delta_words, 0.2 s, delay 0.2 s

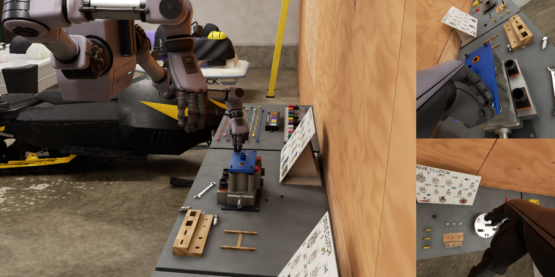R -67 302 1055, -36 89 29, 62 46 -64, 96, tips 15 -12 123, 26 105 124, 5 106 125, -16 106 122, -40 102 103. L 108 764 2016, 0 100 1, -16 -1 99, 11, tips 17 -35 124, 22 -61 124, 5 -60 124, -12 -43 55, -28 -39 51. Base. Camera 1753, -1 33 94, 100 2 0

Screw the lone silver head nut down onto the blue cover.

R right 0 tipaway 0t500500500 L right 1 near 2 ccw 47 close 1t500499500i500501500m500500500r500501501l500500500 B500500500
